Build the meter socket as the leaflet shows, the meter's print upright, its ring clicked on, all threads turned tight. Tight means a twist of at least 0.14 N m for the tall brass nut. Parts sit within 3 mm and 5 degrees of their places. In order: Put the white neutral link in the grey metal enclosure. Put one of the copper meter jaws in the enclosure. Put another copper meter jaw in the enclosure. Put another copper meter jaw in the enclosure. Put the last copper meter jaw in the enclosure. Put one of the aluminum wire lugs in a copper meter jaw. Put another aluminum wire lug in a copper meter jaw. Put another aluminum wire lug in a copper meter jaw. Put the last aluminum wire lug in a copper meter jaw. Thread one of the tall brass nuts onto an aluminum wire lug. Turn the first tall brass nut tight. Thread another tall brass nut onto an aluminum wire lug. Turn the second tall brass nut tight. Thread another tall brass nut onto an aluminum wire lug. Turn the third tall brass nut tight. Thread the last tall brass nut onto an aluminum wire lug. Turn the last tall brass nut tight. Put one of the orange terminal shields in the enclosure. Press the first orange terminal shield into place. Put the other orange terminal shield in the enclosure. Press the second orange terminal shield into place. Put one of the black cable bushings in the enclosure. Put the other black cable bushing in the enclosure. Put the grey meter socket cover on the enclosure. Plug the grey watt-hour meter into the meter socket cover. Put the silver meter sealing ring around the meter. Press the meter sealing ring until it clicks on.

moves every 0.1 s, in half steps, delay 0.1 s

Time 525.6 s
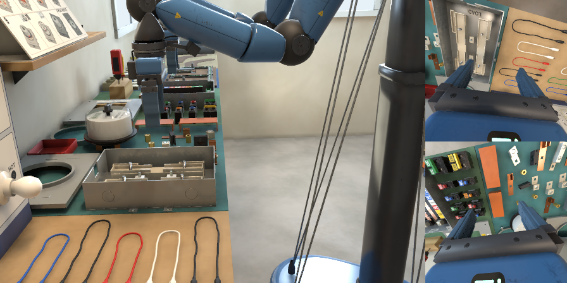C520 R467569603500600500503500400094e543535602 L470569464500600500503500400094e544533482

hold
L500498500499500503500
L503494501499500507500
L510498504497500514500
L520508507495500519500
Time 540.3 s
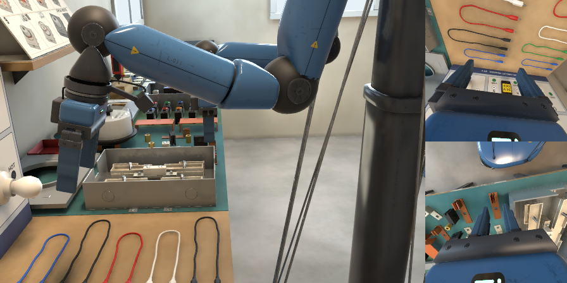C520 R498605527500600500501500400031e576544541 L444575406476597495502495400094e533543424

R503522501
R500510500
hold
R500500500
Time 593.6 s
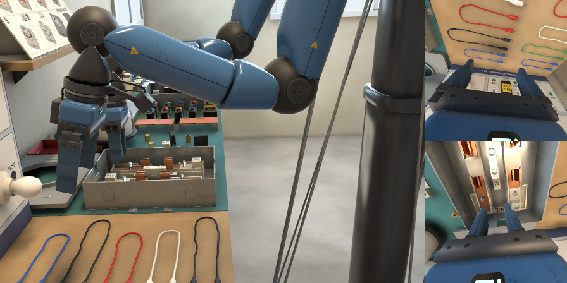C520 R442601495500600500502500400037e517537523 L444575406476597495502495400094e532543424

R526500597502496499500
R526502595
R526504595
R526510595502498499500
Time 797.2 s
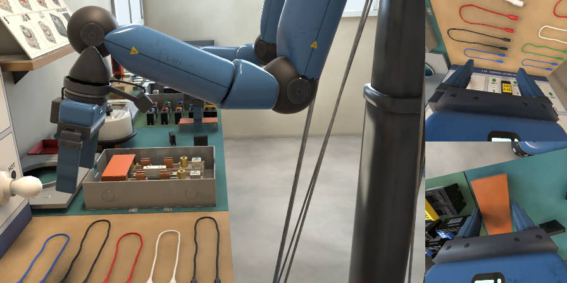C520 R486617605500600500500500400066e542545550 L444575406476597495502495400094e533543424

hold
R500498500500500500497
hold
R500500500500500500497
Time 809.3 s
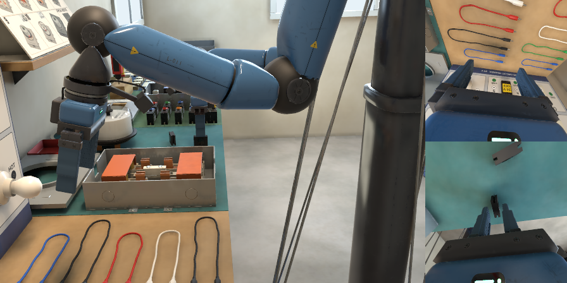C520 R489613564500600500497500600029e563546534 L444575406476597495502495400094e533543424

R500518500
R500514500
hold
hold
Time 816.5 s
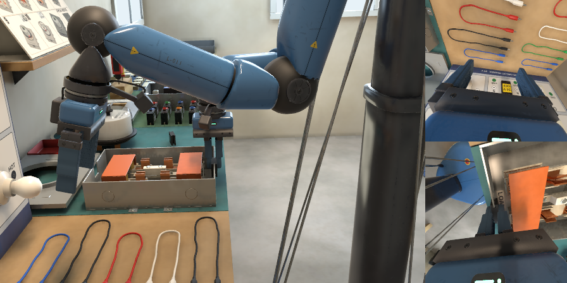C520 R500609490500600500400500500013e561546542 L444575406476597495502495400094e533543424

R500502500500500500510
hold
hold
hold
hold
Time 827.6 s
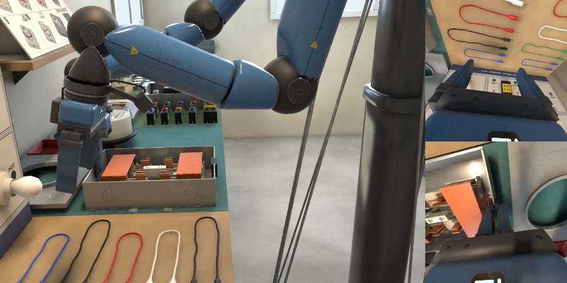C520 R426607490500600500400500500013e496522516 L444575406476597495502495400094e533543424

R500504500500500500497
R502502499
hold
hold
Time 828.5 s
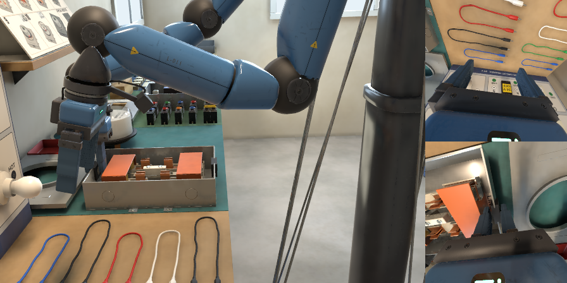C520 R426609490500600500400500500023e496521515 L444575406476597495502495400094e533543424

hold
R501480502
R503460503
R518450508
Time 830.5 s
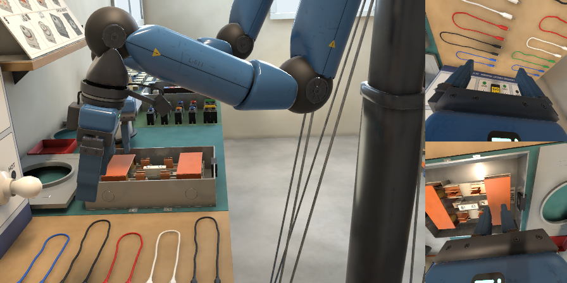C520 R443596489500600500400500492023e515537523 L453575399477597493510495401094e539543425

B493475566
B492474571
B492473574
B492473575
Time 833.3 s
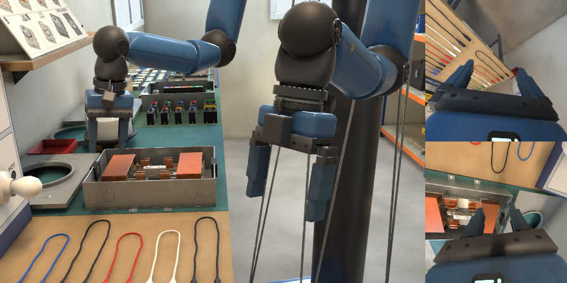C520 R438588471483598500408484464053e504541526 L524575377485597481565495424094e580543448

R424524574494524517500
R426528573494522517500
R430534572493522516500
R433538568494520513500
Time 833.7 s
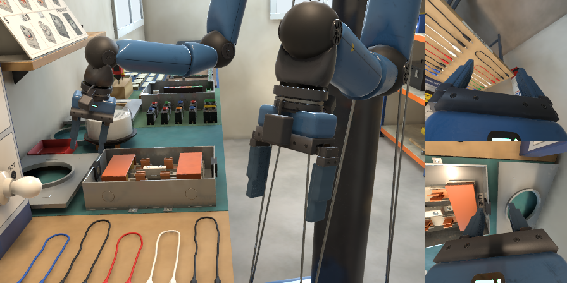C520 R422593487471596500406471482053e504543533 L524575377485597481565495424094e580543448

R445536557496518510500
R457534543495514504500
R473538530496510489500
R487538520498508475500
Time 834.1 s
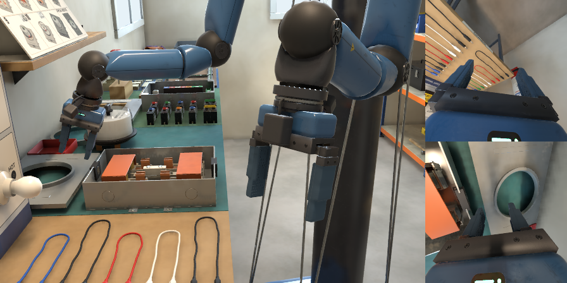C520 R411602499467594500406467496053e502542536 L524575377485597481565495424094e580543448

R498534512500506468500
R502530506499504466500
R505524502498504468500
R506516500498502475500
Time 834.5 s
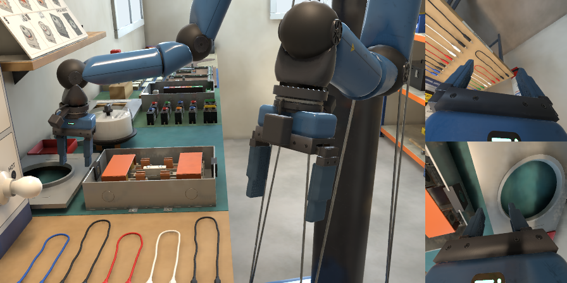C520 R410609501491600500400491500053e489537533 L524575377485597481565495424094e580543448

R504510500501500487500
R503506501500500496500
hold
R500500500
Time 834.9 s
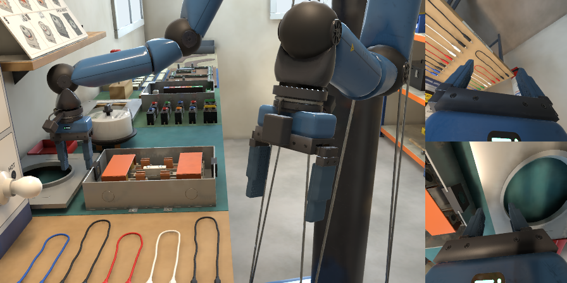C520 R411612502500600500400500501053e482534531 L524575377485597481565495424094e580543448

hold
hold
R500512496
R499524492
R500526494500498500500
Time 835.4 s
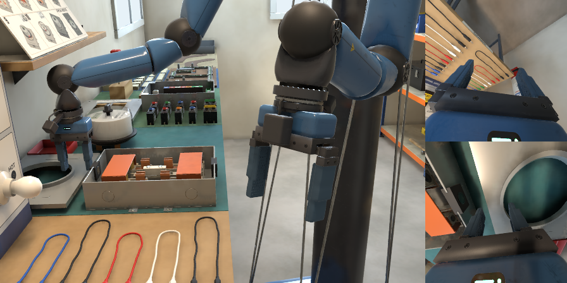C520 R411613501500600500400500501053e482533531 L524575377485597481565495424094e580543448

R499522498
R500520500
R500516500
R500508500
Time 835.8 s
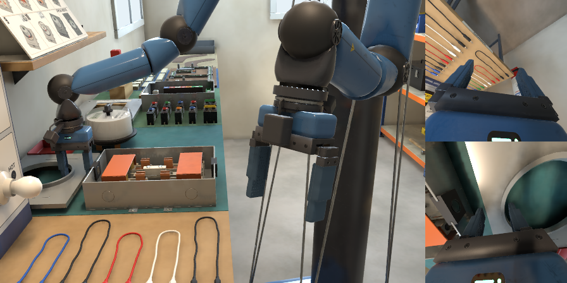C520 R410618500500600500400500500053e479532529 L524575377485597481565495424094e580543448

R500502500
hold
R502500499500500500460
R500500500500500500460
R500498500500500500460
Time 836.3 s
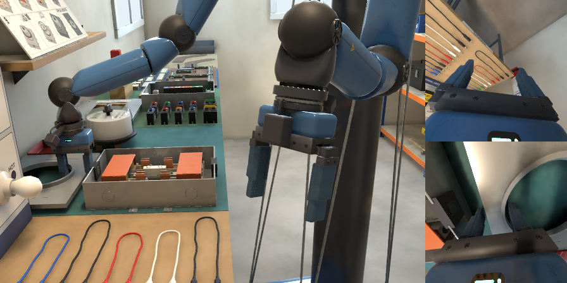C520 R410620500500600500400500500053e479531529 L524575377485597481565495424094e580543448

R501498502500500500460
R501498502500500500490
R500498500500500500490
R500498500500500500490
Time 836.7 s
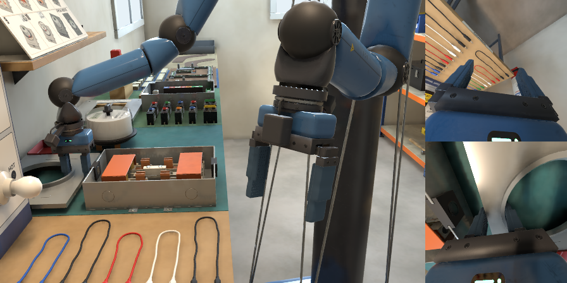C520 R410620500500600500400500500040e479531529 L524575377485597481565495424094e580543448

hold
hold
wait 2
R503480501501500504500
R507458501500500506500
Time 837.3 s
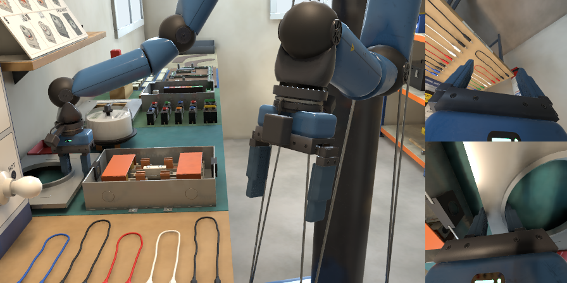C520 R410620500500600500400500500040e479531529 L524575377485597481565495424094e580543448

R510436504500500515500
R521420509500500522500
R531410513499496524500
R538404519500492526500
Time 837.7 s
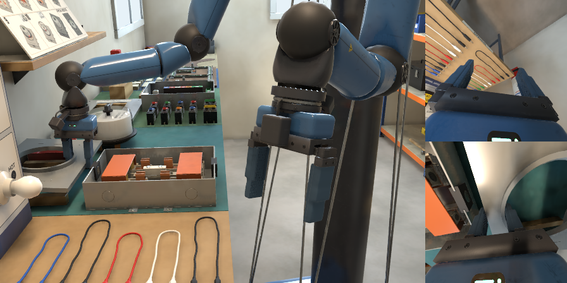C520 R413608501492600500400492500040e491538534 L523575377485597481565495424094e580543448

R541414533505482522500
R539426543507472517500
R535442549507468512500
R531452550509466507500
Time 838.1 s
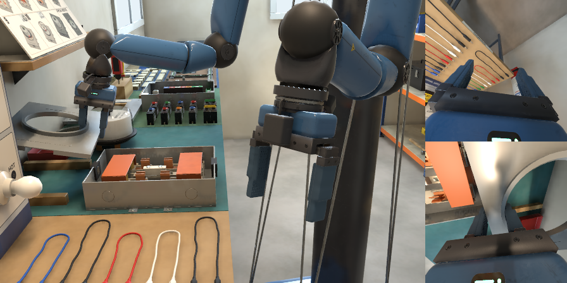C520 R422589508477597500404477486040e508544541 L524575377485597481565495424094e580543448

R528460549510466504500
R528466547510466504500
R527470545510466503500
R526472543507466501500
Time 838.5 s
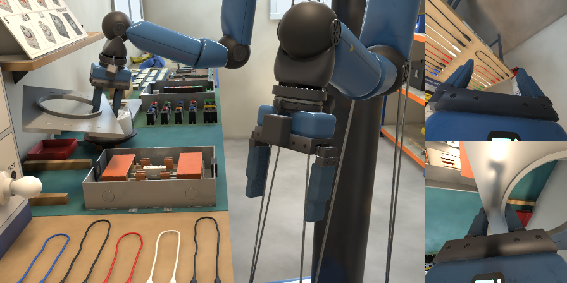C520 R429581519475597500412477459040e516546546 L523575377485597481565495424094e580543448

R525476542507466501500
R526482537509466501500
R528488532508466499500
R530490527506466500500
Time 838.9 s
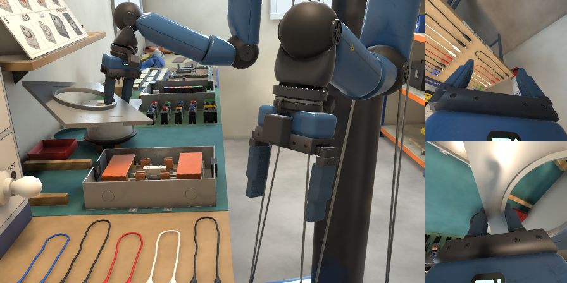C520 R434577527476597500425481437040e522546548 L524575377485597481565495424094e580543448

R533496519506468498500
R534504510507468495500
R535512501506466493500
R537520491504466494500
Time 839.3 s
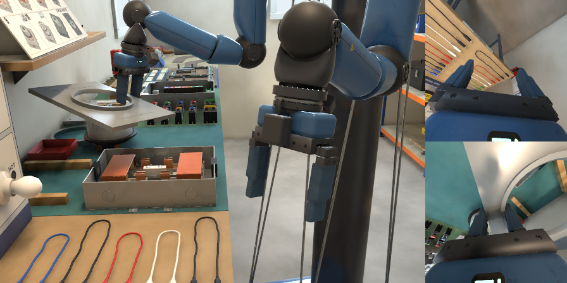C520 R441576532479598501444489418040e527546549 L524575377485597481565495424094e580543448

R539532478501468493500
R540542465499470492500
R543552452500470489500
R547560445499468487500
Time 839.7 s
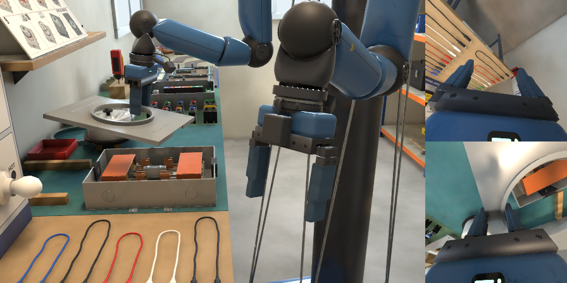C520 R450585528486599501470497405040e532546551 L524575377485597481565495424094e580543448

R545560445497470486500
R541552451497474486500
R530538462496480491500
R521526472496486495500
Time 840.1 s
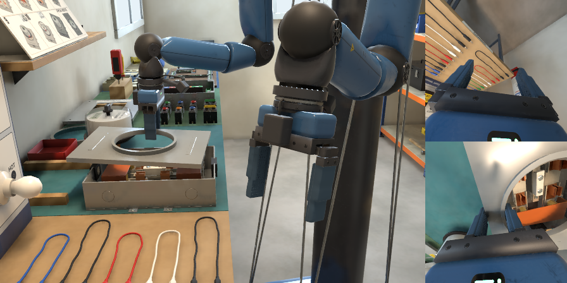C520 R460598517497600502493502400040e532546553 L524575377485597481565495424094e580543448

R511514485495494498500
R505506496
R502500499496500500500
R500498500
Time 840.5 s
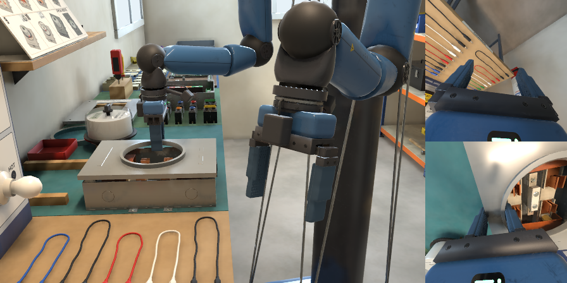C520 R463603513499600501499501400040e532546553 L524575377485597481565495424094e580543448

R499496498496500500500
hold
R500496500496500500500
hold
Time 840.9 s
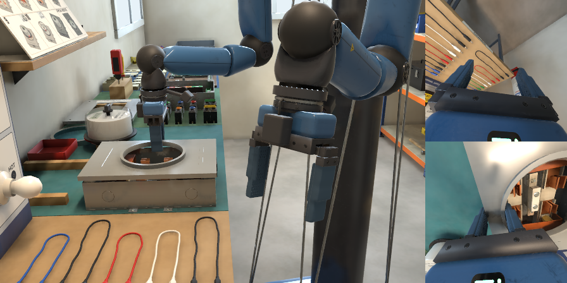C520 R463603513500600501500501400040e532546553 L524575377485597481565495424094e580543448

hold
R502498499496500500500
R502502499
R502508499
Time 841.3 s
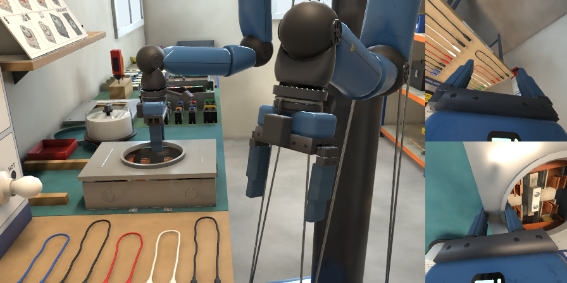C520 R463604513500600500500500400040e532546553 L524575377485597481565495424094e580543448

R501512497
R502512499496498500500
R502510499
R502506499
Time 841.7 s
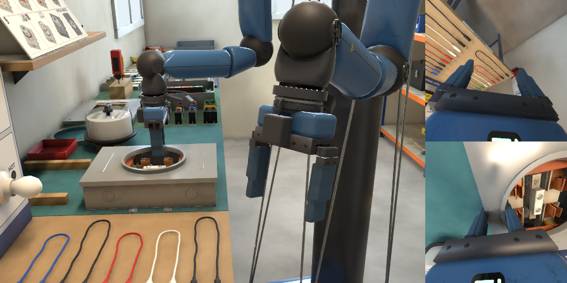C520 R463607513500600500500500400040e532546553 L524575377485597481565495424094e580543448

hold
hold
hold
R502504499500500500512
hold
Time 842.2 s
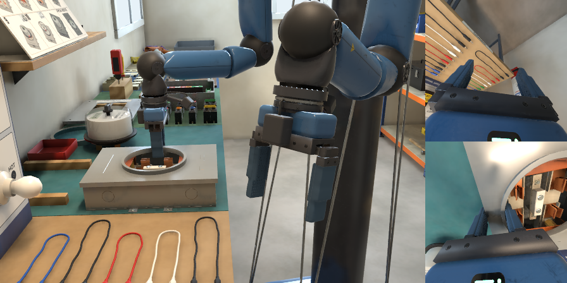C520 R463608513500600500501500400040e532546553 L524575377485597481565495424094e580543448

hold
hold
hold
hold
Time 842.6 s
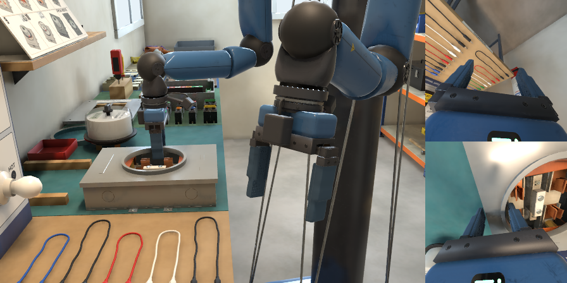C520 R463608513500600500501500400052e532546553 L524575377485597481565495424094e580543448

hold
hold
R500478500
R498458501
R492446507499502503500
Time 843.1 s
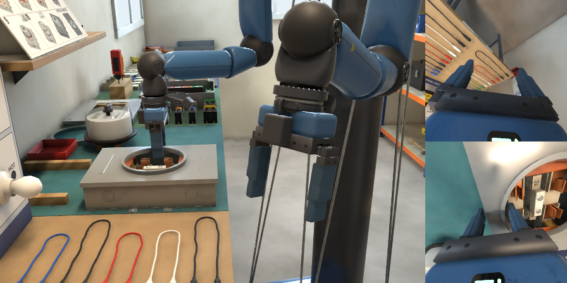C520 R463606513500600500501500400052e532546553 L524575377485597481565495424094e580543448

R484440519500502506497
R469444541500500511500
R451454561501500513500
R438466577502500514500
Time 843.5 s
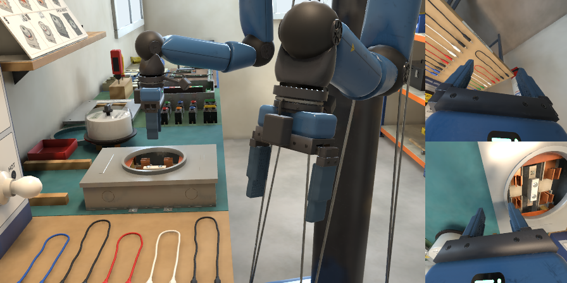C520 R459594517495600499500499400052e533546553 L524575377485597481565495424094e580543448

R430476584502500514500
R429484587502500514500
R428488588502500514500
R428488588502500514500
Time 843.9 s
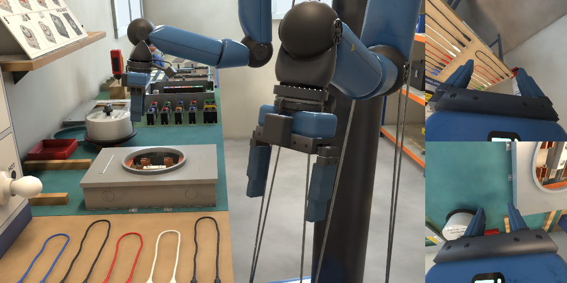C520 R445588535485599499500499400049e531546550 L524575377485597481565495424094e580543448

R429486587502500516500
R429488587502500516500
R429488585500500517500
R435490578501500519500
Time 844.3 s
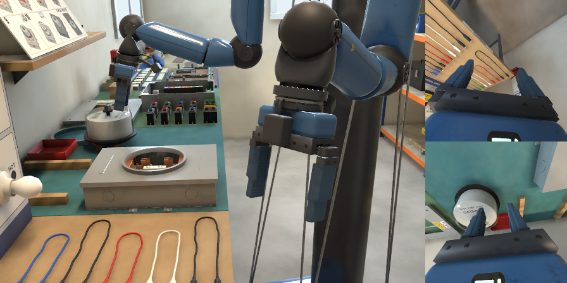C520 R429585554474596499500499400049e522546549 L524575377485597481565495424094e580543448

R443492566503502518500
R459494547502502516500
R472496531500500515500
R487502516500500511500
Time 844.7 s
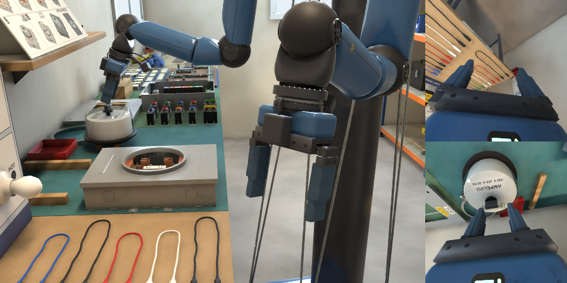C520 R417584569462592500500500400049e516546551 L524575377485597481565495424094e580543448

R497504503
hold
R500502500
hold
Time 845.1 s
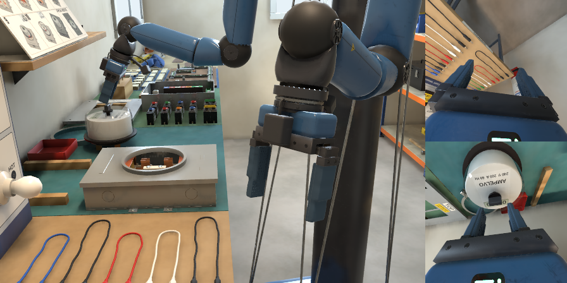C520 R415584571457590500500500400049e516546551 L524575377485597481565495424094e580543448

hold
hold
R497512499
R497522499
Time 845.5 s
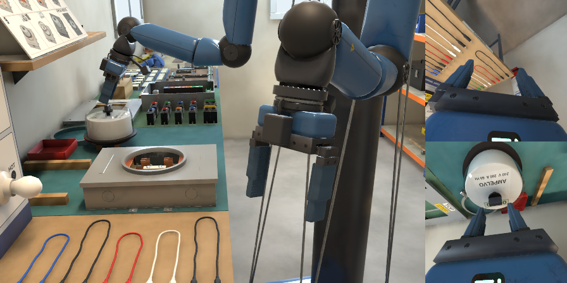C520 R415585571457590500499500400049e516546551 L524575377485597481565495424094e580543448

R497522499499500498500
R500518500
R500514500
R500512500
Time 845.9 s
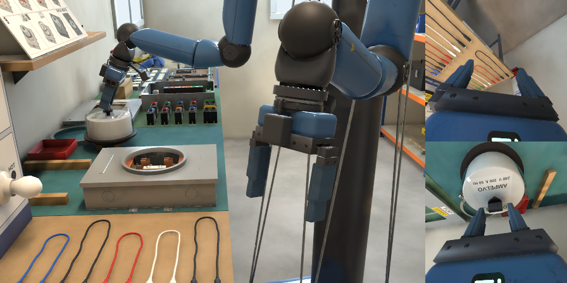C520 R415589571458591500499500400049e516546551 L524575377485597481565495424094e580543448

hold
hold
R500498500500500500460
R500500500500500500460
R500500500500500500460
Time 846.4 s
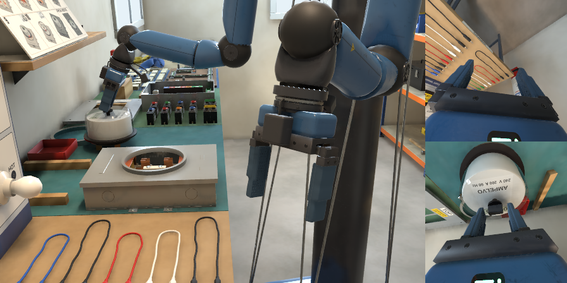C520 R415591571458591500499500400049e516546551 L524575377485597481565495424094e580543448

R502500499500500500461
hold
hold
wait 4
R502482499
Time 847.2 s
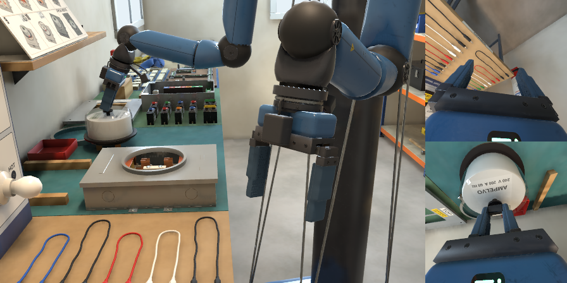C520 R415591571458591500499500400030e516546551 L524575377485597481565495424094e580543448

R504462494
R507440480
R519426462
R531430442
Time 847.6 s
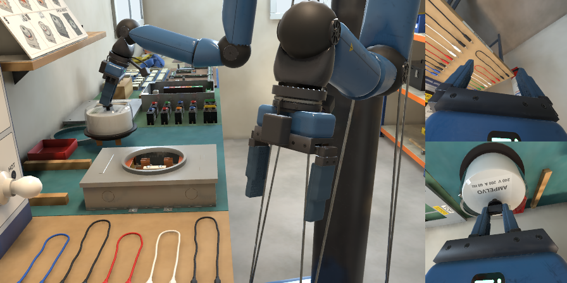C520 R416584569459591500499500400029e517546551 L523575377485597481565495424094e580543448

R537440427
R542452418
R544460416
R546466412
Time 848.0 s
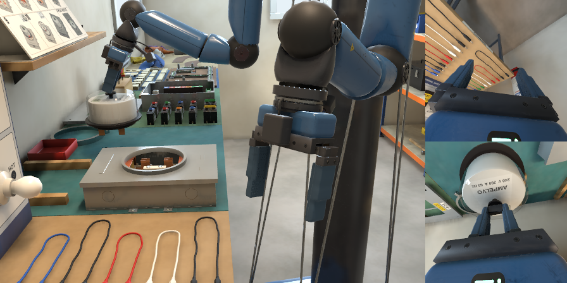C520 R423572554459591500499500400029e523546549 L524575377485597481565495424094e580543448

R548472411
R550476411
R550478411
R551482413
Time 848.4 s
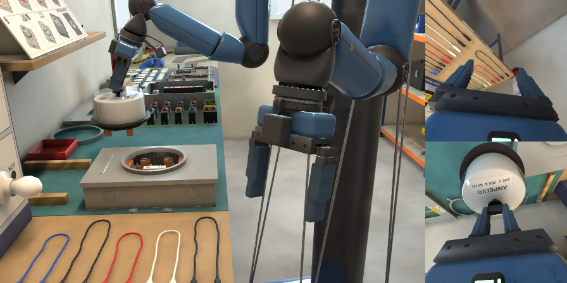C520 R434567534458591501499500400029e529546550 L523575377485597481565495424094e580543448

R553484412
R555486411
R555488411
R555490413
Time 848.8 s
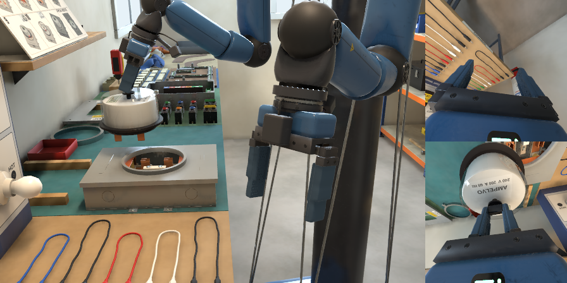C520 R445564515458591501499500400029e531546552 L524575377485597481565495424094e580543448

R554492416
R550498426500498500500
R544504437
R531510455
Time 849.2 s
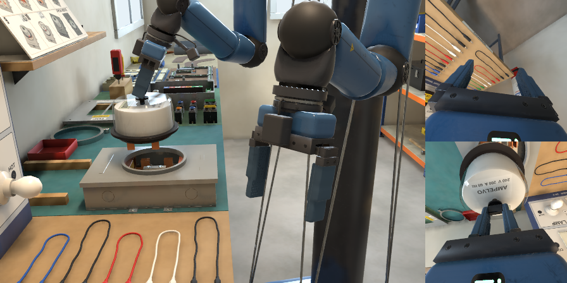C520 R457563497458591501500501400029e527546551 L524575377485597481565495424094e580543448

R519514473
R508508488
R503502497
R501500502
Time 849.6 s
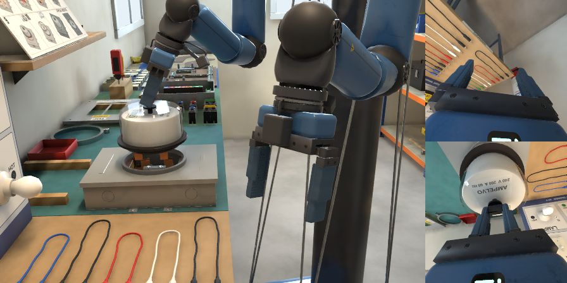C520 R461566490458591500500500400029e526546550 L524575377485597481565495424094e580543448

hold
hold
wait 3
R504494500
hold
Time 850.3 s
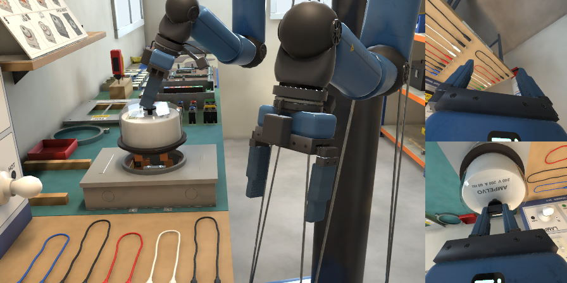C520 R461567490458591500500500400029e526546551 L524575377485597481565495424094e580543448

hold
hold
R500498500499500503500
R500502500
R503508501
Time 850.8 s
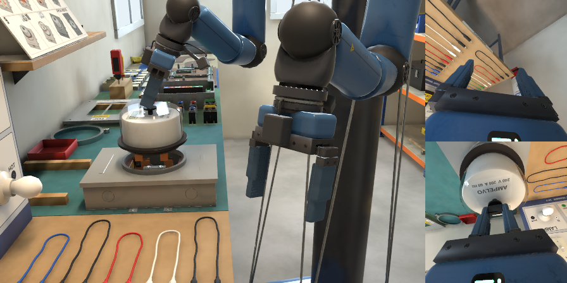C520 R461567490458591500500500400029e527546551 L524575377485597481565495424094e580543448

R503514501
R503522501
R502526499
R503526501
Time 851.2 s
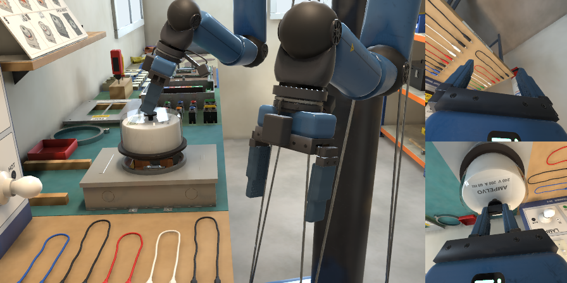C520 R461572490457590500500500400029e528546553 L524575377485597481565495424094e580543448

R503524501
R503520501
R502514499
hold
